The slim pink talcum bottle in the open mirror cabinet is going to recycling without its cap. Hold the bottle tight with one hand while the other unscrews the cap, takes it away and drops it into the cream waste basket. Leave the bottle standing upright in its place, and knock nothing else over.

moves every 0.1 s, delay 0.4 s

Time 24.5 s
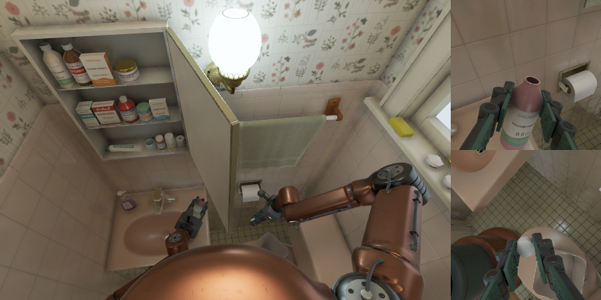C551 R536763349459591503540515591022e619637321 L468744368518545587589529466037e397703247

R513533490503501499500 L471431509505483495500e507501511
R514532491503502499500 L474429508505485495500e508501514
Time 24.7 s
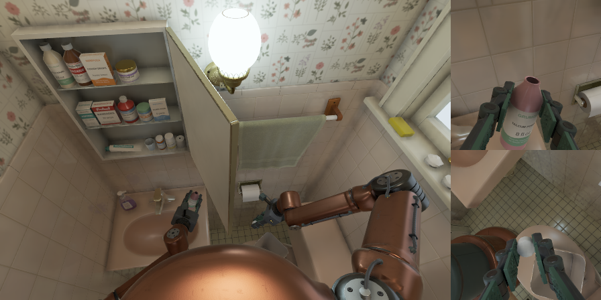C551 R538768348459591504540514591022e619642319 L461736372509543590593528477037e397703247

R515531491503502499500 L476428507505487495500e507500518
R516531491503502499500 L478427507505489495500e506498521
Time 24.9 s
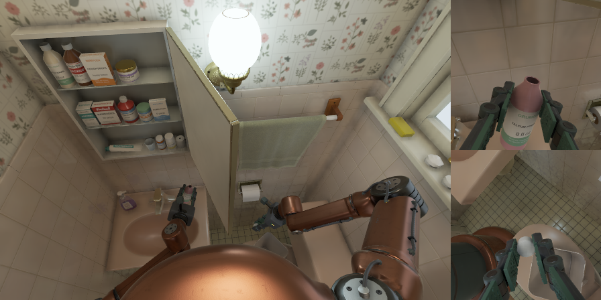C551 R540773347459591505541513591022e620646317 L456726374501541591596526488037e398703248

R517531490503501499500 L480427506505490495500e506496525
R517531490503501499500 L483427506505492495500e505494528
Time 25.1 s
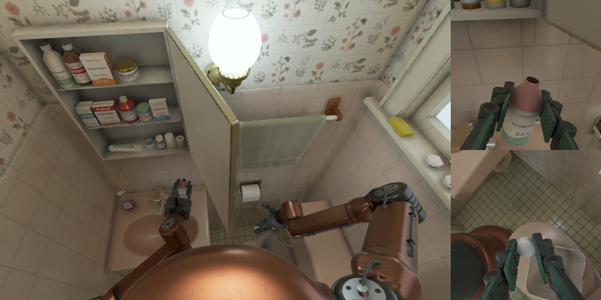C551 R542778345460591507541511590022e621651314 L451715376494539592597524497037e399703250

R518530490504501499500 L485427506505494496500e504492532
R520530490504502499500 L487426506505496496500e502490534
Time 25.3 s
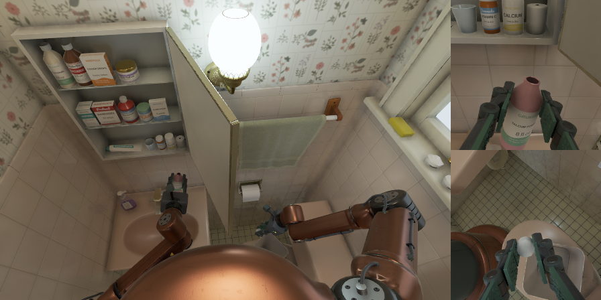C551 R545783344461592509542510590022e622655310 L447704377488537592598521504037e400703253

R521529491504502499500 L489425505505498496500e501487537
R522528491504502499500 L491425505505500496500e499485539
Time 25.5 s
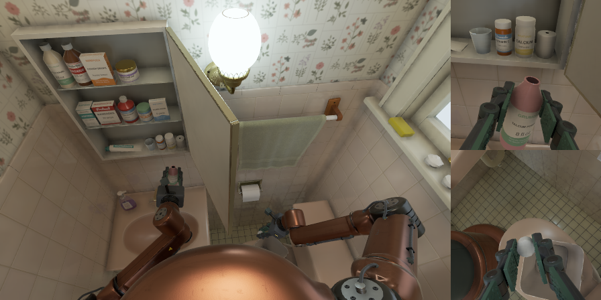C551 R547788342461591510543508590022e622659307 L444693378485535592598518510037e401702257

R522528491504502499500 L494425505505502496500e499482541
R522528492504502499500 L496425505505504496500e498478542
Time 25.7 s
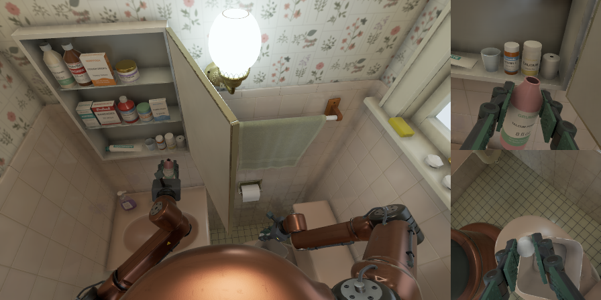C551 R550793341462592512543506590022e623664303 L442682379483533593598515513037e401701262

R520529493 L499424504505505497500e497475543
R518530493503501499500 L500424504505506497500e496472544
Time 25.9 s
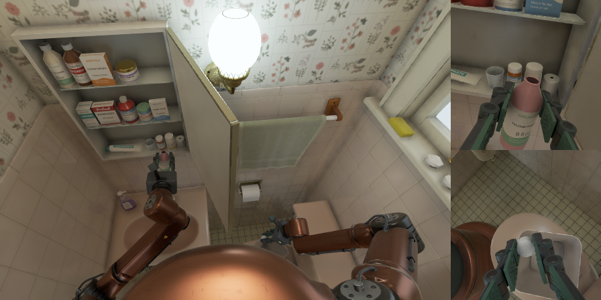C551 R553798339462591514544505590022e623667298 L440670380482531593598513514037e401698268

R515532494503501499500 L501424504505507497500e496469544
R513534495 L502425505505508497500e496466544
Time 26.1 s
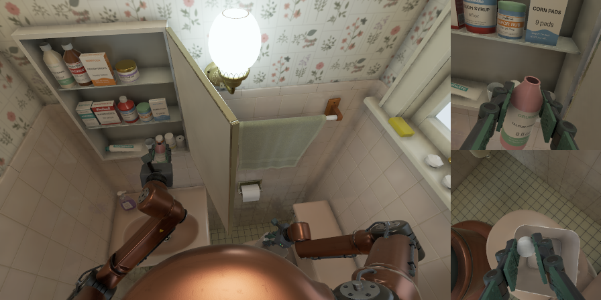C551 R557802338463591516545503589022e624671294 L439659381484529594599510513037e401695275

R509534497502501498500 L502424505505508497500
R506533498502501499500 L502425506505508497500
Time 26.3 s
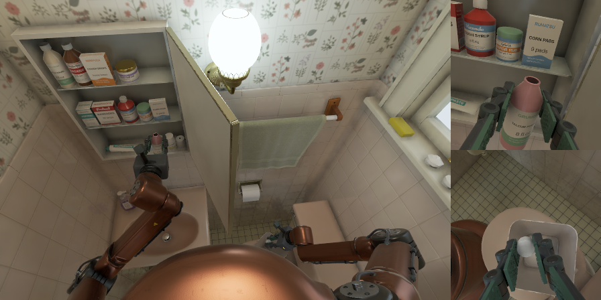C551 R560806337463591518546501589022e623674291 L439647382487527595599508511037e400691282

R504531499 L503425507505508497500
R502529500501501499500 L503426509505508497500
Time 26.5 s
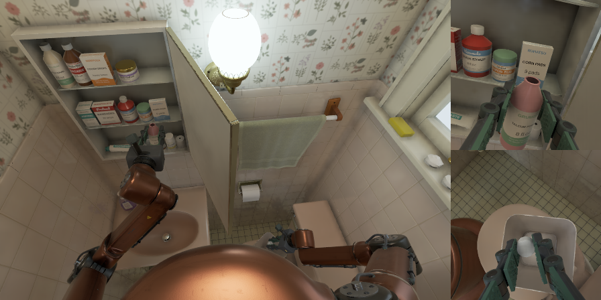C551 R562811336463591519546500589022e621678288 L439635383491525596600506507037e400686288

R501527500 L503429511504507498500
R500524500 L502436513503505498500
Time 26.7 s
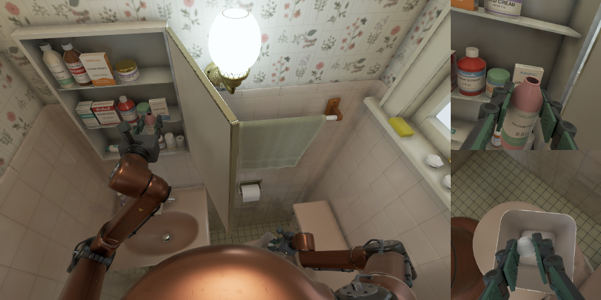C551 R564817336464591520546499589022e618683286 L439624384496523597600504503037e399680295

R499520500 L501446513503503499500
R499513501 L501464510502502499500
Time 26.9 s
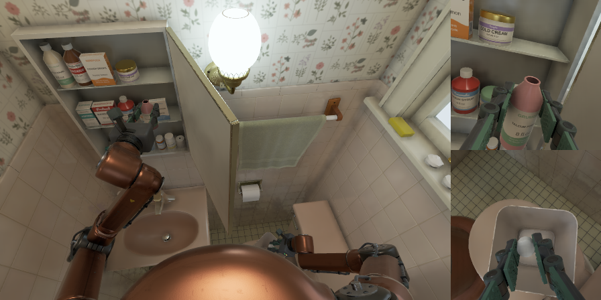C551 R564822336464591521547498588022e614686285 L440612385501521598600503499037e400673302

L501480505
hold
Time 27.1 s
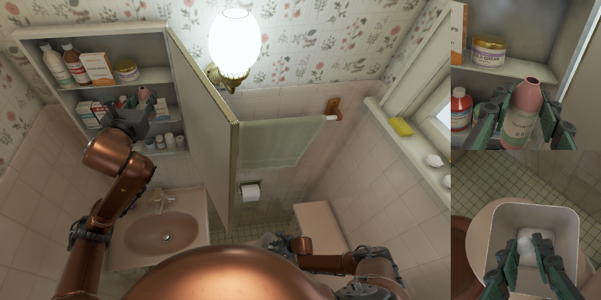C551 R564826336465591521547498588022e610689285 L440602387505519598600501495037e400666308

hold
hold
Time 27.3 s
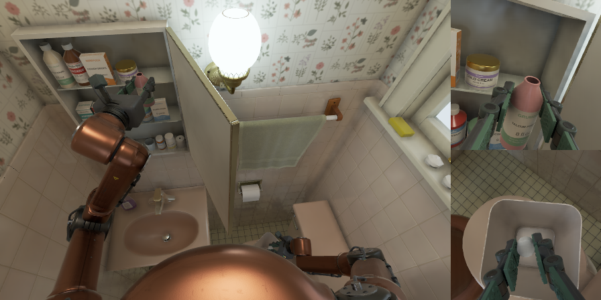C551 R564829336465591521547497588022e608691284 L441593389507518598600501493037e401661312

hold
R500500500500500500538 L501500514
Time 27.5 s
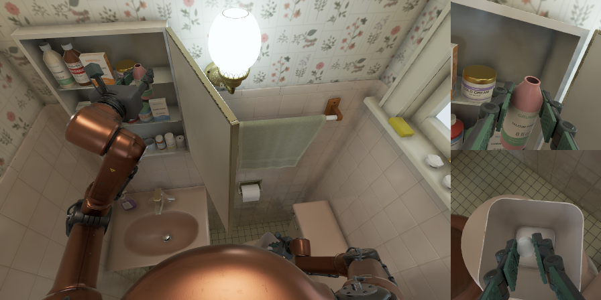C551 R564830336465591521547497588022e607692284 L441590390507517598600500493037e401659312

L502500528
L502501545
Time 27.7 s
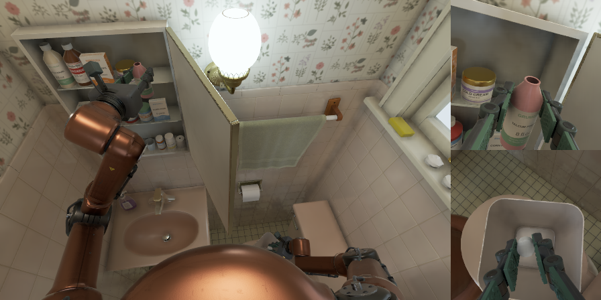C551 R564830336465591521547497588022e607692285 L441590390507517598600500492037e401659313

L503501554
L503502555500500500500
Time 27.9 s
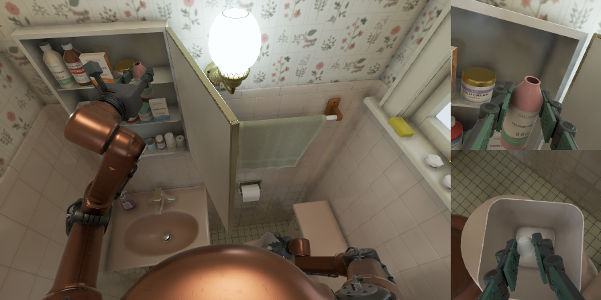C551 R564830336465591521547497588022e607692285 L441590391507517598600500492037e401659313

L503503549
L502506536e504495504
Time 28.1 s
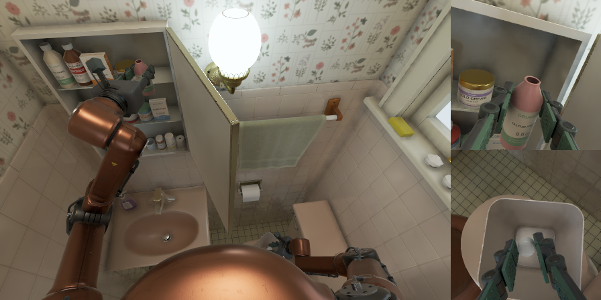C551 R564830336465591521547497588033e607692285 L441590397507517598600500493037e402658314

L501509523
L500508512
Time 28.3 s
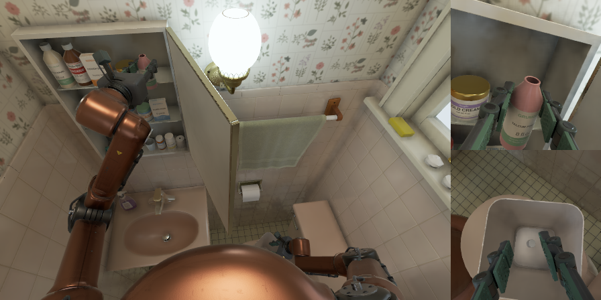C551 R564830336465591521547497588050e607692284 L442591406507518598600500492037e404657315

hold
hold
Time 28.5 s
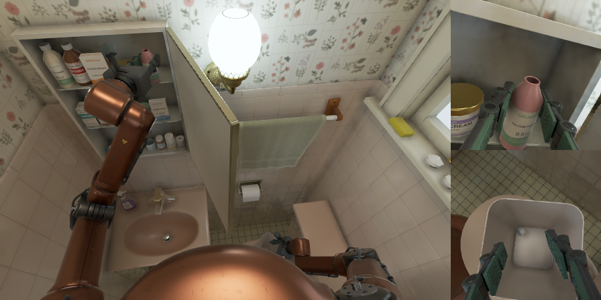C551 R564830336465591521547497588060e607692285 L442591413507518598600500492037e405656316

hold
hold
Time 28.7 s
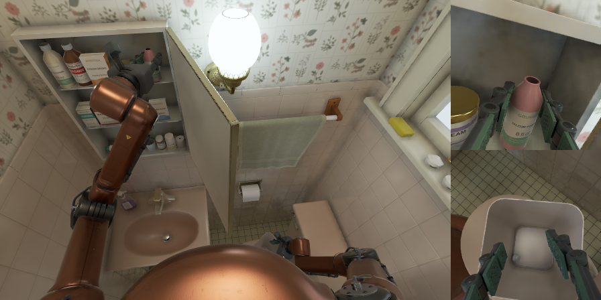C551 R564830336465591521547497588060e607692285 L442593415507517598600500493037e405656316

hold
L500500500
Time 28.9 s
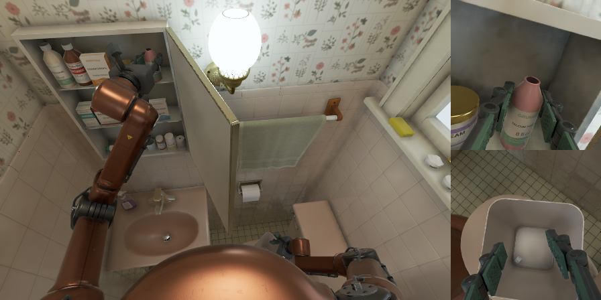C551 R564830336465591521547497588060e607692285 L442593416507517598600500493037e405657316

hold
hold
hold
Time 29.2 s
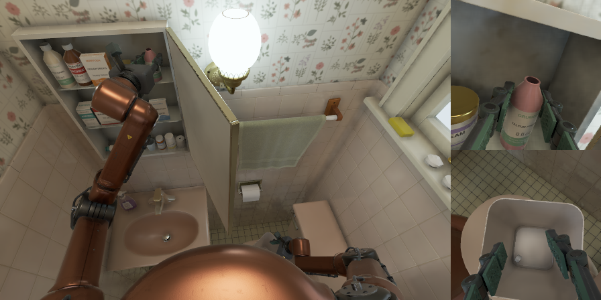C551 R564830336465591521547497588060e607692285 L442593416507517598600500493037e405656316

L500500500500500500517
hold
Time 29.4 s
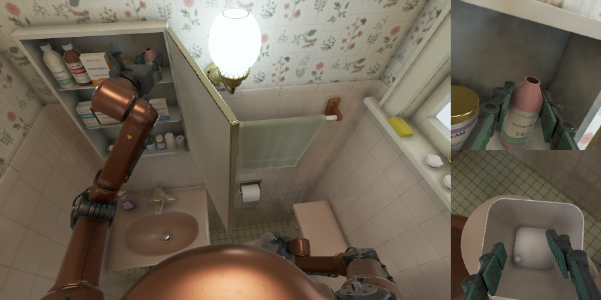C551 R564830336465591521547497588060e607692285 L442593416507517598600500493037e405656316

hold
hold
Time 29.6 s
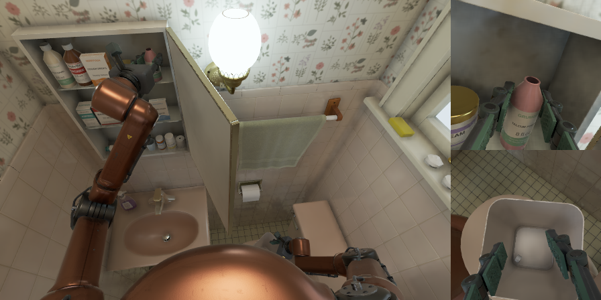C551 R564830336465591521547497588060e607692285 L442593416507517598600500492037e405656316

hold
hold
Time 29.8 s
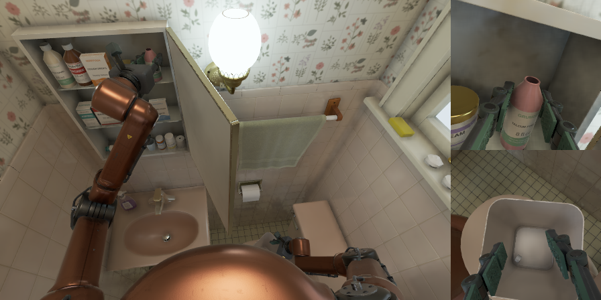C551 R564830336465591521547497588060e607692285 L442593416507517598600500492042e405656316

R500496499 L499499496
R501488497 L499498487
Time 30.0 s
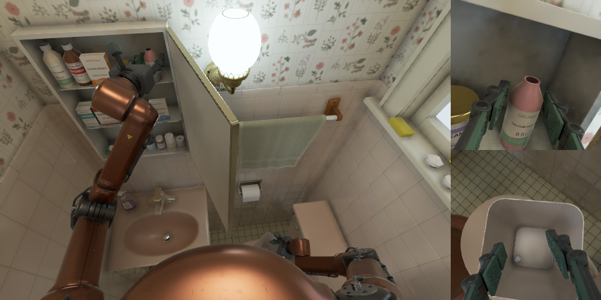C551 R564830336465591521547497588060e607692285 L442593416507517598600500492054e405656316

R501478495 L498497475
R501467493 L498494461
R501460492 L497492451
